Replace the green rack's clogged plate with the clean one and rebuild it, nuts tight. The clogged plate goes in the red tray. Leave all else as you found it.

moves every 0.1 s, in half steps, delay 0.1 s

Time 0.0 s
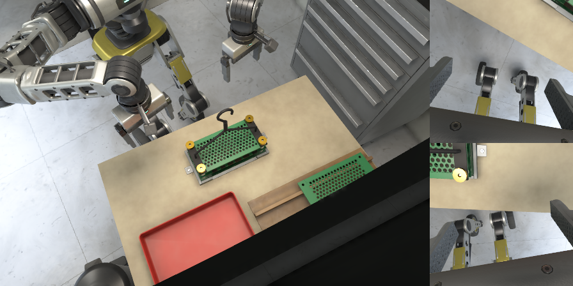C565 R454664335500600500425500434110e383620341 L514676392500600500425500434110e536627460

hold
L498500501
L494502500499500504500
L485504498498498509500
L476504496497496513500
L465504493497494519500e502508501
L454506492497492526500e502508501
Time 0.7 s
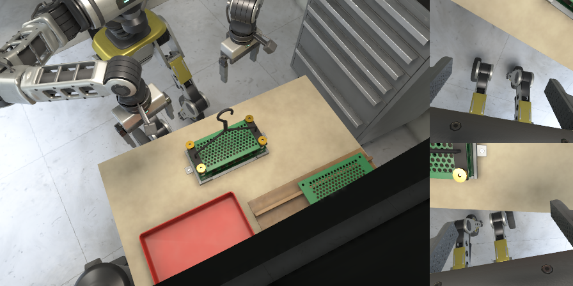C565 R454664335500600500425500434110e383620341 L511677391494600499426495433110e536628460

L446504492498490532500e502510499
L437500490498486538500e502512501
L430492488497484542500e502514499
L426484487498482548500e505520503
L423474483502478553500e505522503
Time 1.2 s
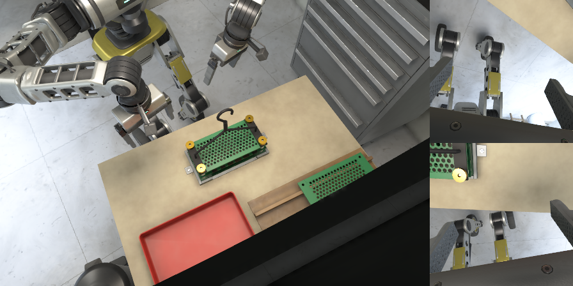C565 R454664335500600500425500434110e383620341 L495677389464593494439471426110e537631460

L422464480505474557500e505526505
L425454477506470561500e506528507
L433442473509466566500e503524505
L444430468515464571500e504526507
L459422461522462573500e503530503
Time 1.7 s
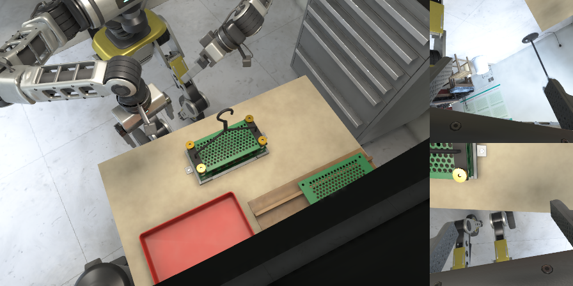C565 R454664335500600500425500434110e383620341 L474666383423561482483453413110e538638461

L476416457527460576500e504534507
L495418452532458579500e505534509
L516424446536458581500e503534510
L538434440541458584500e501538510
L558446437548460585500e501534510
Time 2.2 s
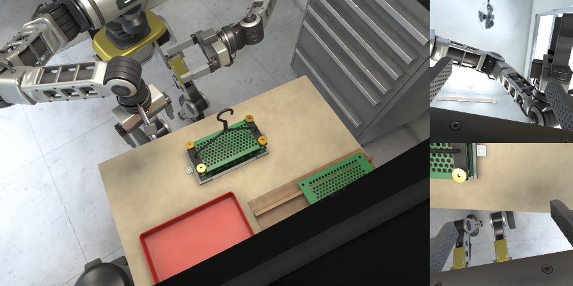C565 R454664335500600500425500434110e383620341 L470644370410505456543490410110e539646463

L572466437553460583500e501530512
L584480436557460580500e504514514
L586490442559458573500e504498515
L582510451561458566500e504486514
L576530465564460561500
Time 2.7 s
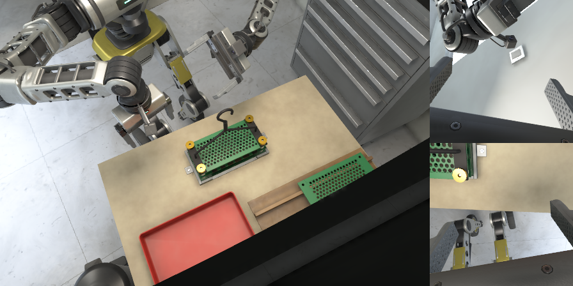C565 R454664335500600500425500434110e383620341 L490635353444480420550568447110e540651466

L569552479567462557500
Re501500502 L559564496569464556500e504474515
L547576514570466554500e504478514
Re501498502 L532586533572468551500e502478516
L517588549570470545500
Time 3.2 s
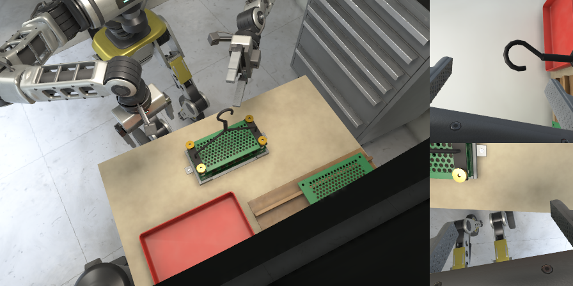C565 R454664335500600500425500434110e383619341 L507650349479518404508598516110e541645471

L511582563568472538500
L505566573566474528500e499462513
L505552581562474521500e500460515
Re501504498 L507540587557476513500e497460513
L506532592554476508500e495460514
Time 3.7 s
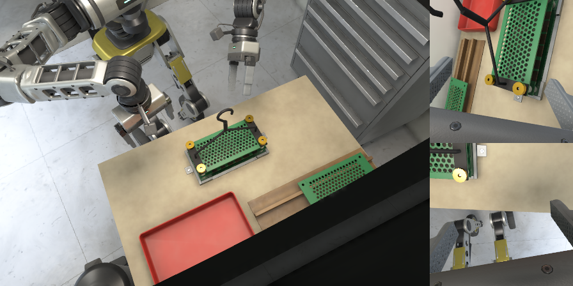C565 R454664335500600500425500434110e383619341 L510670367489567427467567567110e541637475

L504526592552478507500e495466512
L504516590549480503500e495466512
L503510588544480503500
L502506584542482501500
L502500576537484498500
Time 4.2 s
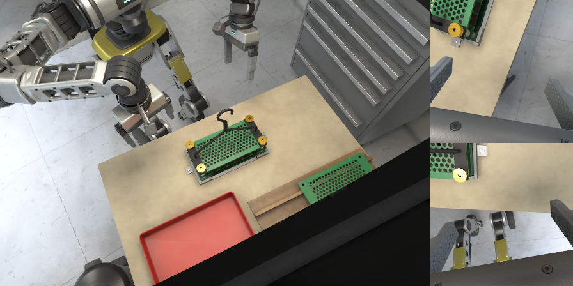C565 R454664335500600500425500434110e383620341 L511676392495593464447528580110e540628479

L502496568532486497500e494474510
L502496562529488499500
L501494551522492498500
L501494541518494499500
L500494531515494500500
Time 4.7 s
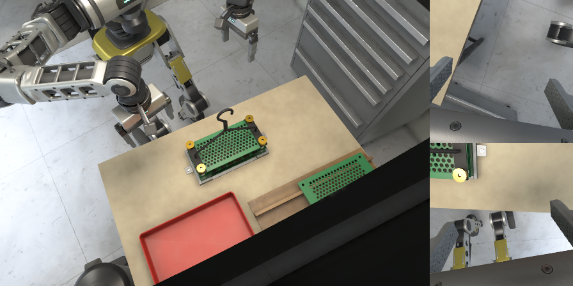C565 R454664335500600500425500434110e383620341 L511675411499600492438506578110e539623482

L500496523510496499500
L499498513506498498500
hold
hold
hold
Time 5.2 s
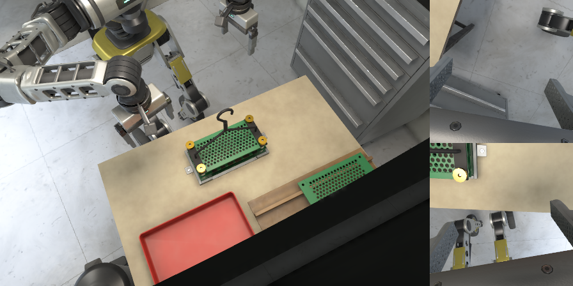C565 R454664335500600500425500434110e383620341 L511674416500600500435500576110e539622483

hold
R503502505501502498500
R509504512507504494500
R516506521510508491500
R522508527516512490500e498498501
R526508536519516487500e496496501
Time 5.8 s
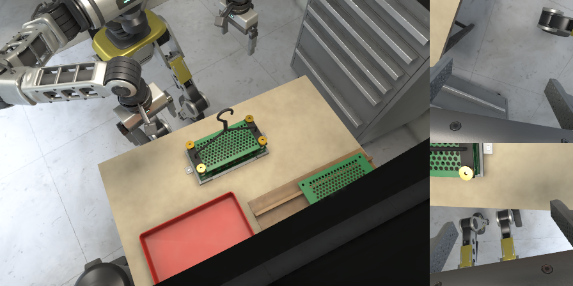C565 R456665337504600504423506437110e382621341 L511674416500600500435500576110e539622483

R531506546524520483500e496502499
R535504553530524481500e493508498
R540500557534528480500e493508498
R546492562540532481500e491508498
R547484566549538483500e491512496
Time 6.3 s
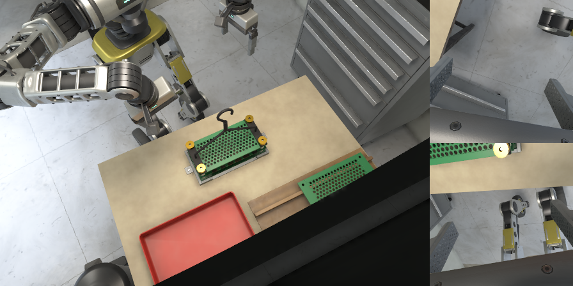C565 R465666350522594526415532459110e381621341 L511674416500600500435500576110e539622483

R549476568556544485500e489510497
R552466563561548488500e489506499
R552458554568552490500e487512497
R553450544575556494500e485512498
R552444532581560501500e487514497
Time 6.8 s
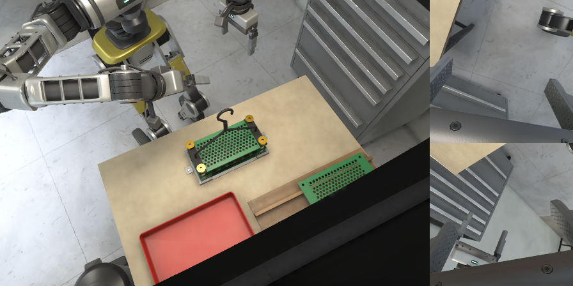C565 R479659367551567554415549520110e378624340 L511674416500600500435500576110e539622483

R552438515586562504500e483512498
R548436495591562507500e487510499
R546440477596562509500e487510499
R539446460598562511500e485510500
R532452448597562513500
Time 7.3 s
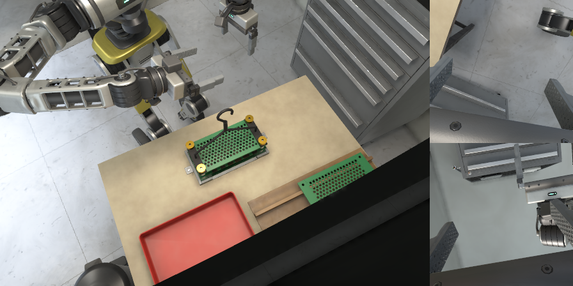C565 R493642370583523551448496585110e375626340 L511674416500600500435500576110e539622483

R521462440595560516500
R511474439593558514500
R499490442590556517500e488504501
R489508451584552521500e490498503
R480524464577548525500e490496503
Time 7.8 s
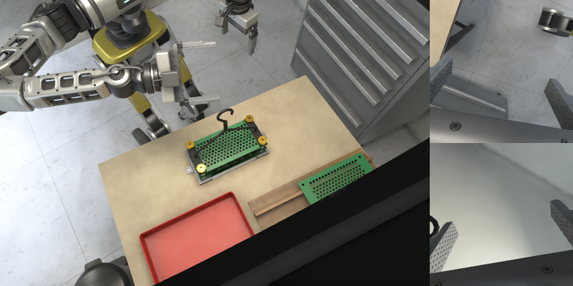C565 R497634354599508509501420560110e371627340 L511674416500600500435500576110e539622483

R468534475572546528500e490498503
R458546491568544531500
R448556506563540535500
R437564521556536539500e491492505
R428566532551532544500e493494504
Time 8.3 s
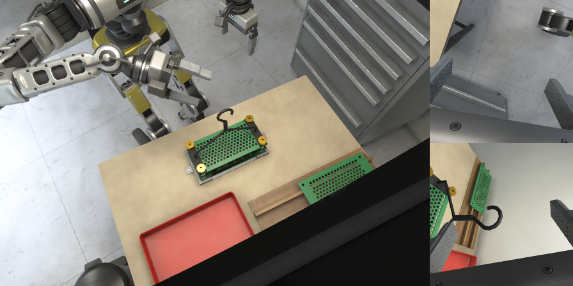C565 R488644350590539482537408488110e368625341 L511674416500600500435500576110e539622483

R422566540547528545500e493494504
R415560546542526547500e493494504
R410554549533524547500e495494503
R406544552529520546500e495494503
R406538550525516545500e495494503
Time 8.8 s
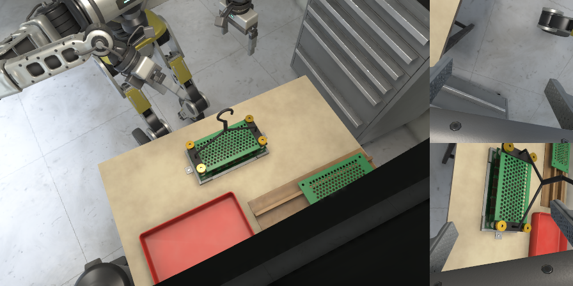C565 R465661361560579485559444442110e365624342 L511674416500600500435500576110e539622483

R409530545520514544500e497494503
R414522542515510541500e499494502
R419514536512508538500e496498501
R425508530509506533500
R436506525508504529500
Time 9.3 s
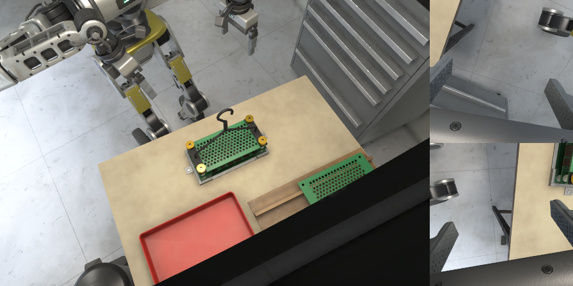C565 R440668373523597496565481427110e363623343 L511674416500600500435500576110e539622483

R447502520505504526500
R459500515503502520500
R468500511502502514500
R479500506503502510500
R490500503
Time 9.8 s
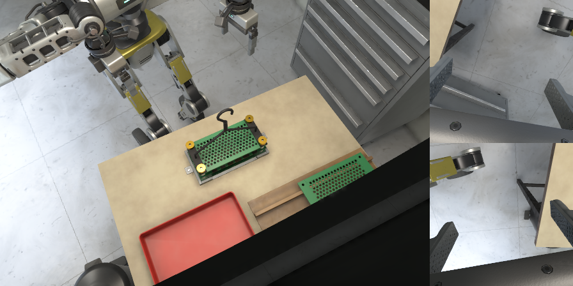C565 R426669378502600499565498424110e362622344 L511674416500600500435500576110e539622483

R498500501
hold
hold
B503500502
B513500508
B528500516
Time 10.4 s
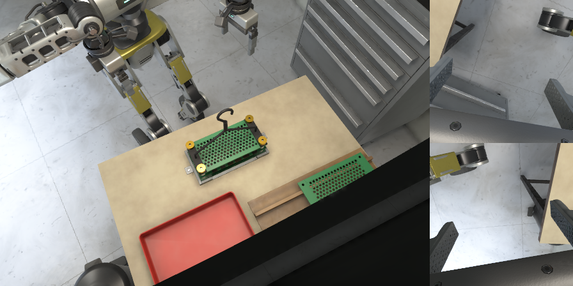C565 R425669378500600500565500424110e363622343 L512674416500600500435500576110e539622483

B542501525
L504502499 B551502531
B556502533
B555501533
B550501530
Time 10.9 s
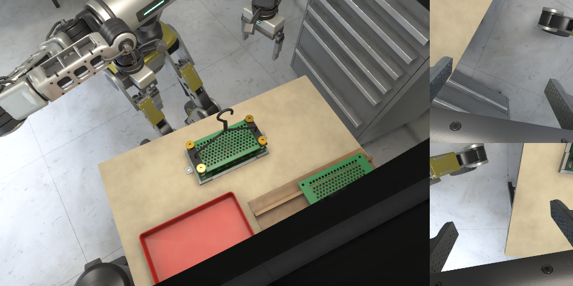C565 R449669363500600500572500430110e390622322 L531674409500600500428500569110e552622478

B540501524
B526501516
L498498501 B511500506
B502500493
B501500479
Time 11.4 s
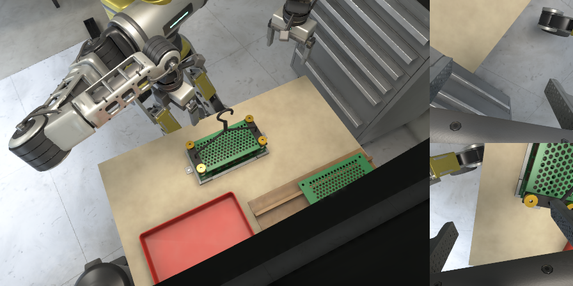C565 R470669352500600500577500436110e413622306 L548674404500600500423500564110e563622475

L499500498 B505500464
B509500451
R499500498 B511499440
L499500498 B513499433
B513499431
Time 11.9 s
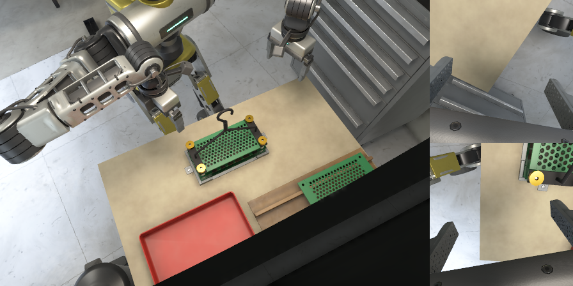C565 R460669347500600500567500425110e397622311 L545674387500600500433500574110e571622454

B512500432
B511500437
B510499446
B508499458
B505500471
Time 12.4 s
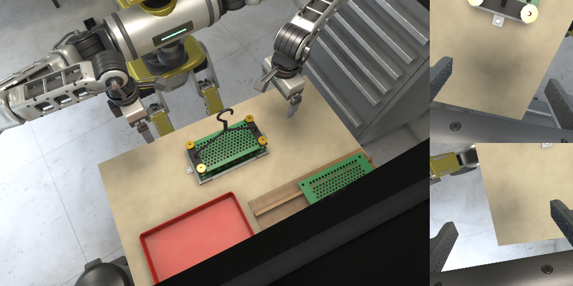C565 R444669342500600500546500411110e375622322 L536674360500600500453500589110e578622419

L501500502 B502500487
L503500503
hold
hold
hold
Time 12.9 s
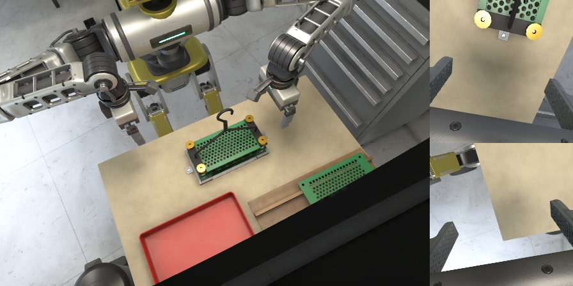C565 R440669342500600500542500409110e370622325 L534674354500600500458500591110e578622411

R518504489
R539510475
R561516459
R579520448
R586520444
